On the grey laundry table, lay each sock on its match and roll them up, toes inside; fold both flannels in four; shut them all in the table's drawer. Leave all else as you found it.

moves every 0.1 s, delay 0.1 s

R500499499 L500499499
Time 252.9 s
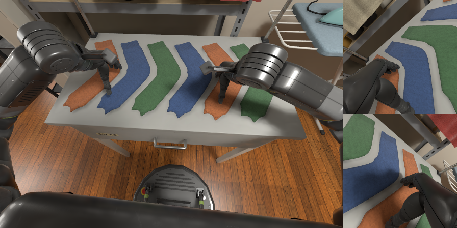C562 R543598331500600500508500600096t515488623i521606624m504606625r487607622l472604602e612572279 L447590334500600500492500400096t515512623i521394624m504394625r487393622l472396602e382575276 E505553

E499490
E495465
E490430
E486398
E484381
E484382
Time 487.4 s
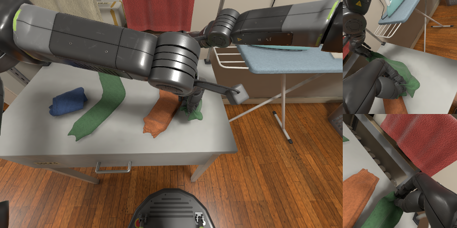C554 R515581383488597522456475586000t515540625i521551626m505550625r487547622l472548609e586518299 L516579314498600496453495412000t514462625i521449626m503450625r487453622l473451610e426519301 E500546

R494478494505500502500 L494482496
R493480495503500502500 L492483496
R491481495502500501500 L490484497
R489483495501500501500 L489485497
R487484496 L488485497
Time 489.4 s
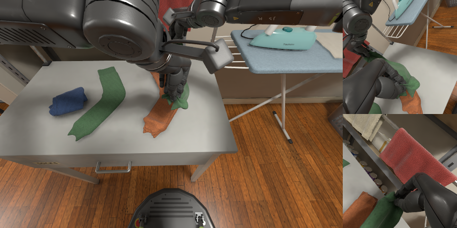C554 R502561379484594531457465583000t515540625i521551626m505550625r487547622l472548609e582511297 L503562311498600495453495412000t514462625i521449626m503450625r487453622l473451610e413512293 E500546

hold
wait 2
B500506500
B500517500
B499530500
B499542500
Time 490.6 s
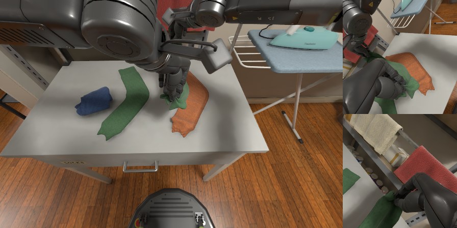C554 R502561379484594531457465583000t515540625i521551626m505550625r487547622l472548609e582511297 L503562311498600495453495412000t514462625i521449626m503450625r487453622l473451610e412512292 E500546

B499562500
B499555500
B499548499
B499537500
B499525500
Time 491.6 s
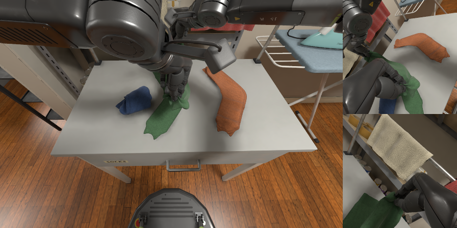C554 R503561380484594531457465584000t515540625i522551626m505550625r487547622l472548609e583511297 L503562311498600495453495412000t514462625i521449626m503450625r487453622l473451610e413512293 E500546

hold
hold
hold
hold
hold
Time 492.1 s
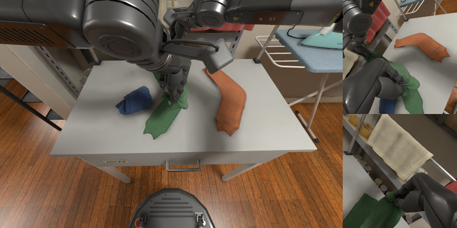C554 R502561379484594531457465584000t515540625i522551626m505550625r487547622l472548609e582511297 L503562311498600495453495412000t514462625i521449626m503450625r487453622l473451610e413512293 E500546

hold
hold
hold
hold
hold
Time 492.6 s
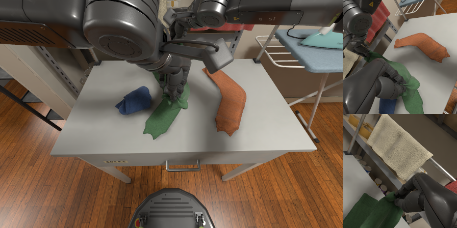C554 R502561379484594531457465584000t515540625i522551626m505550625r487547622l472548609e582511297 L503562311498600495453495412000t514462625i521449626m503450625r487453622l473451610e413512293 E500546

R501502501 L501502502499500500500
R502506504 L503506505499500501500
R504510506501500500500 L504509507498500501500
R504511507 L505510508497500502500
R504511507 L504511508497500502500
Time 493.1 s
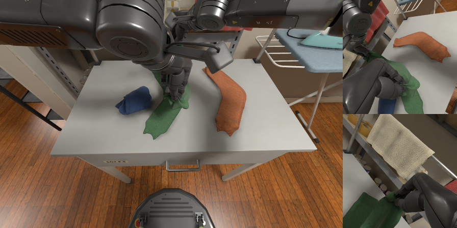C554 R503564381484594531457465583000t515540625i522551626m505550625r487547622l472548609e582512298 L504565314497600493453493412000t514462625i521449626m503450625r487453622l473451610e414513294 E500546

R502512508501500501500 L503512509497500502500
R502513507 L502513508497500502500
R501515506 L502513508497500502500
R501514505501500500500 L502514506497500502500
R500514504 L501514505496500502500
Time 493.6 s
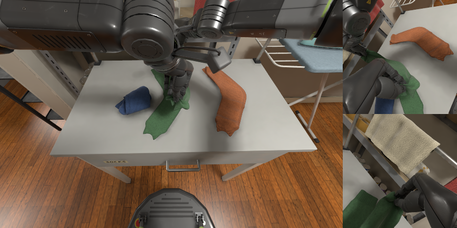C554 R504571385483593532457464583000t515540625i522551626m505550625r487547622l472548609e582517300 L505571318493599488453486413000t514462625i521449626m503450625r487453622l473451610e417517297 E500546

R499514502502500501500 L499515503496500502500
R497514501 L498514502496500502500
R494515499 L494514500496500502500
R490514499501500500500 L490514500495500503500
R485513499502500500500 L485514500495500503500e491506499
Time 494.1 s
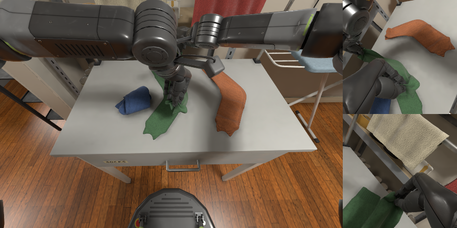C554 R502578386482593533458462582000t515540625i522551626m505550625r487547622l472548609e581523302 L504578319490598481454478414000t514462625i521449626m503450625r487453622l473451610e418521299 E500546

R483513499 L484514500495500503500
R483514499501500501500 L484513500496500502500
R484514499501500501500 L485514499496500502500
R487514499 L486514500496500502500
R488514499502500501500 L488514500496500503500
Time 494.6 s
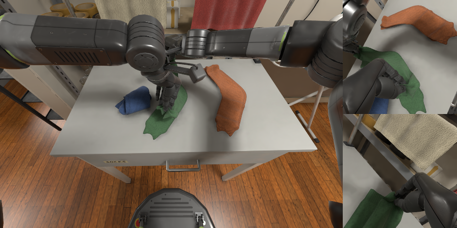C554 R495585386482592535458460582000t515540625i522551626m505550625r487547622l472548609e577529305 L496585319486595473455470416000t514462625i521449626m503450625r487453622l473451610e414525298 E500546

R490513499 L490514500496500503500
R491513499 L491514499496500503500
R492513499 L492513500496500502500
R492513498501500500500 L493512500497500502500
R493512499 L493511500497500501500
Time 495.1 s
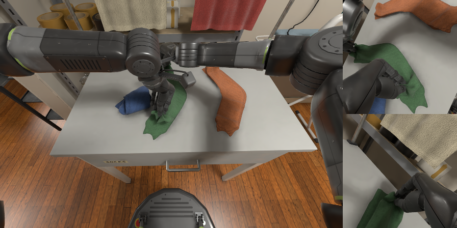C554 R490592386481591536458459581000t515540625i522551626m505550625r487547622l472548609e574536307 L492592319482593467456462418000t514462625i521449626m503450625r487453622l473451610e412529299 E500546

R494510499 L494511499498500501500
R495509499501500501500 L495510499498500501500
R496508499 L496508499498500502500
R498505499
L500501499
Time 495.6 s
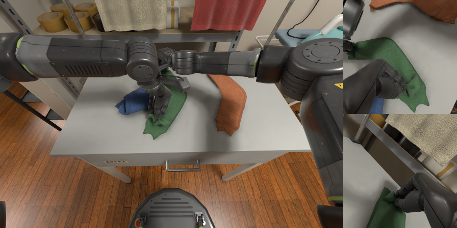C554 R488598386480590538459457580000t515540625i522551626m505550625r487547622l472548609e572541308 L489597319480591463457458420000t514462625i521449626m503450625r487453622l473451610e411532299 E500546

hold
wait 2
Rt505537481i497479490l500501500 L500499499502500499500
R500498500t503524489i499491496m499499498r499507501l499506501 L500500499503500498500
R499496501t501499498i499508500m499511500r499516501l498518501 L499500498505500497500
R499495502t500481499i499516499m499522500r500524500l499522501 L499500498505500497500e492498496
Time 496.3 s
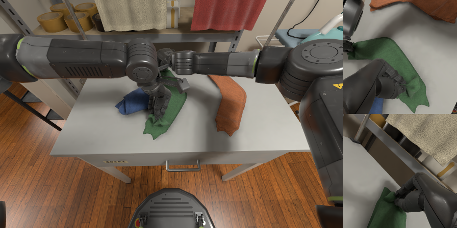C554 R487598386480590538459457580000t515541625i522552626m505551625r487549622l472550610e572542308 L489598319481592465457460419000t514462625i521449626m503450625r487453622l473451610e411533299 E500546

R499496502t500475500i499519499m500520500r500517500l502520499 L499501498506500497500
R499496502i500517499m500513500r501508499 L500501498507500496500
R499496502t500492500i500508500r501506499l502506499 L500502497508500496500
R499495502 L499501498508500496500
R499496501r500503500l500501500 L499501498508500496500
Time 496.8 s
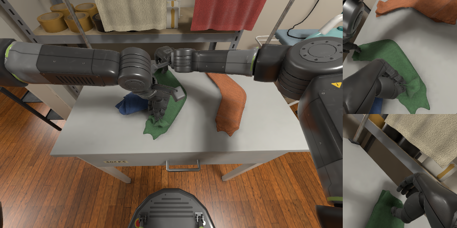C554 R487596388480590538459457580041t515519624i521574625m504574625r487572622l473576609e570541308 L489599319486596475455471416000t514462625i521449626m503450625r487453622l473451610e407533297 E500546

R499496501t500501500 L499501498507500496500
R499496502 L500502497507500496500
R499496502 L500502497508500496500
R499496502 L499501497508500496500
R499496502 L499501497507500496500
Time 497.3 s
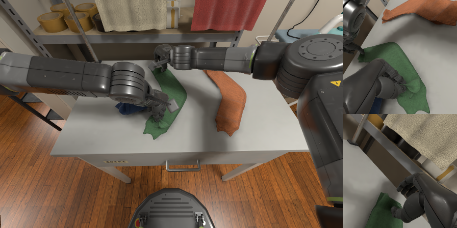C554 R486595389480590538459457580040t515519624i521574625m504575625r487575622l473577609e569540309 L489600319493599487453485413000t514462625i521449626m503450625r487453622l473451610e403535295 E500546

R499496501 L500501498506500496500
R499497501 L500502498506500496500
R500497500 L500501498506500497500
L500501498505500498500
Le498500499
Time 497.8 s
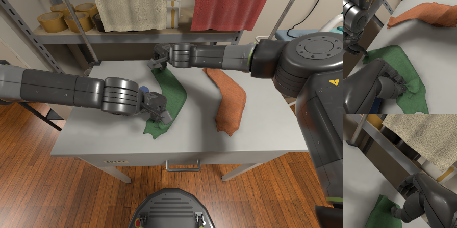C554 R485594390480590538459457580040t515519624i521574625m504575625r487575622l473577609e568539309 L489601318499600498453498412000t514461625i521449626m503450625r487453622l473451610e399538293 E500546

R501498499
hold
hold
R505493497500499500500 L500500499t505463481i497522489r500499500
R511487494500497500500 L500500498t503477489i499510495m501499498r499491501l498493501
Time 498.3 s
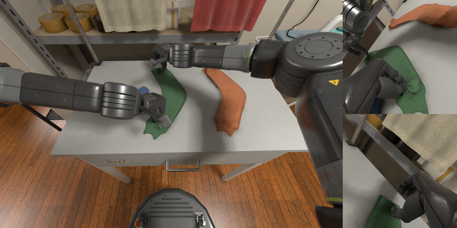C554 R485594391480590538459457580040t515519624i521574625m504575625r487575622l473577609e568539309 L489602319500600500453500412000t514461625i521449626m503450625r487453622l473451610e399538293 E500546

R517484490500496500500 L499500497t501505499i500485502m501486501r499478502l497478502
R518487487500495500500 L499500496t500527500i500474500m501469500r500471501l499470501
R520492484500495500500 L499500496t501533500i499471499m500472500r500474499l502472498
R522496482500495500500 L499500496501500500500t500524500i498475497m500478499r501486498
R525499479500495500500e530495490 L499500496t500508500i498482497m500486499r501492498
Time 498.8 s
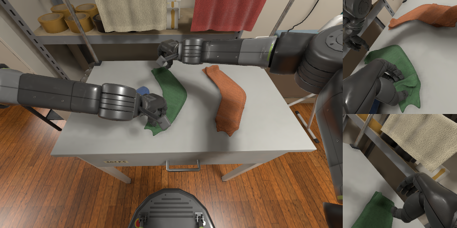C554 R492588386478590537454457578040t515519624i521574625m504575625r487575622l473577609e577534307 L488602318500600500453500412042t515482625i522427626m504423625r487424623l471421611e398538293 E500546

R526498477500495500500e533495487 L499499496t500501500i498488498m500491499
R527498473500494500500e536496484 L499499496i500499500
R528498470500494500500e535498483 L498499496i501506502m500499500
R529499468501494500500e536498480 L498499496i501507502m500503501
R529499467500494501500 L498499495m500506501
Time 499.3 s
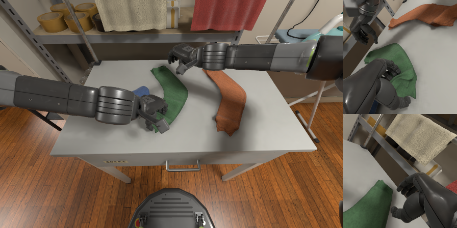C554 R504588375475590535447457573040t515519624i521574625m504575625r487575622l473577609e594532300 L487601316500600501453501412064t515490624i520412624m504409624r487416621l472414609e397538292 E500546

R528500466500494501500 L498499496i501503500m500506501
R528500466500494500500 L498500496
R527500467500494500500e533504473 L498500496m500502500
R526499467500494500500 L499499495i500501500
R524501467500495500500 L499499496m500501500
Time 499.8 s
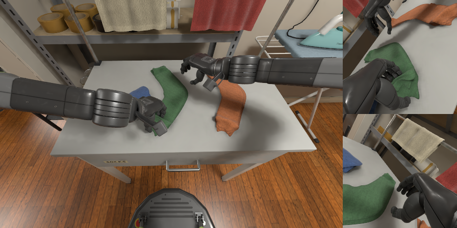C554 R518588359471590533440456567040t515519624i521574625m504575625r487575622l473577609e611533288 L486602314500600501453501412058t515490624i521417625m504416625r487416621l472414609e396538291 E500546

R522501468500495500500e525505472 L498499496
R521504469500495500500e523506472 L497500496
R521505469500496501500e523507470 L498500496m500501501
R519505470500496501500e520505471 L498499496
R517505472500496500500 L498500496m500501500
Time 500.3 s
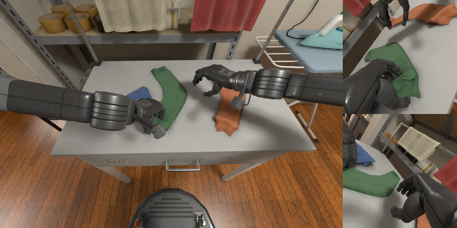C554 R529590345467589532436455562040t515519624i521574625m504575625r487575622l473577609e624536274 L485602313500600501453501412058t515490624i521417625m504417625r487416621l472414609e395539291 E500546

R515504474500496500500 Li500500501
R513504476500497500500 Li500499500
R512504479500497500500
R509503482500497500500
R506502488
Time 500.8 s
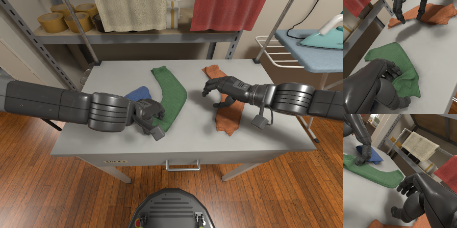C554 R537592333465589530433454558040t515519624i521574625m504575625r487575622l473577609e631537262 L485601312500600501453501412058t515490624i521417625m504417625r487416621l472414609e395539291 E500546

hold
Lm499500500
hold
hold
Lm500499500
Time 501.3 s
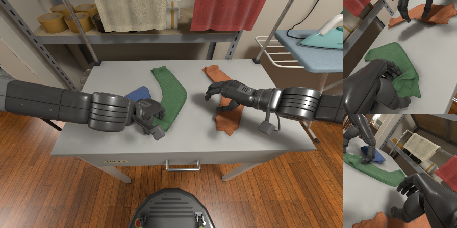C554 R538593330465589529432454557040t515519624i521574625m504575625r487575622l473577609e632536259 L485602312500600501453501412058t515490624i521417625m503417625r487416621l472414609e395539291 E500546

Li499500500
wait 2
Li500500501m501500500
Lt500497500i501503500m501503500r500503500l500503500
L499496500t500492500i501509500m500508500r500509500l500508500
L500493500t500488500i500511500m500512500r500512500l500512500
L500490500t500489500i500510500m500511500r500510500l500510500
L501490501499500500500t500492499i500504500m500502500l500505500
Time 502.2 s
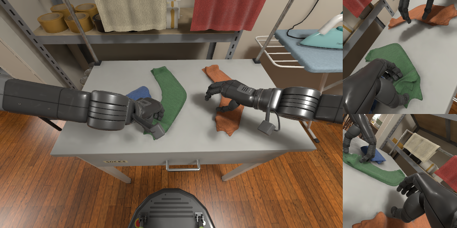C554 R538593330465589529432454557040t515519624i521574625m504575625r487575622l473577609e632536259 L485600312500600501453501412039t515481624i521426626m504427625r487426621l472425609e395538290 E500546

L501491502t500501500i500502500m500501500r500501500
L503494503t500500499i500502500m500501500r500502500l500502500
L506497504t501488497i500508498m500505499r500506500l500505500
L509498506t500499500i500501500m500502500r500501500l501500500
L510499507t500497500i500502500m500501500l500498500e510496507
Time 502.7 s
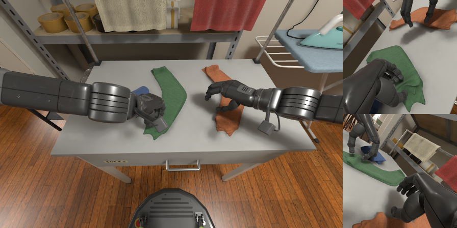C554 R538593330465589529432454557040t515519624i521574625m504575625r487575622l473577609e632536259 L487597314500600500453500412023t516471623i521434625m504431625r488433621l472431609e396536291 E500546

L510499507t499505502i500497501m500499501
L507500505m500499500l500499500
L504502503501500499500
L501505502i500499500
L500508501502500499500
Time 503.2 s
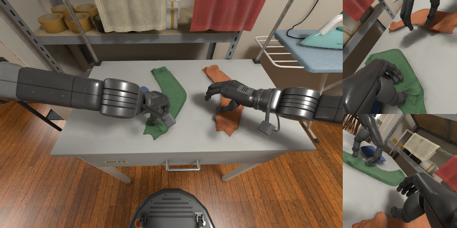C554 R538593330465589529432454557040t515519624i521574625m504575625r487575622l473577609e632536259 L491598317500600501453501412030t515476625i521431626m504431625r487430621l472428609e400536294 E500546

L499509500
L499508499
L499505499
hold
hold
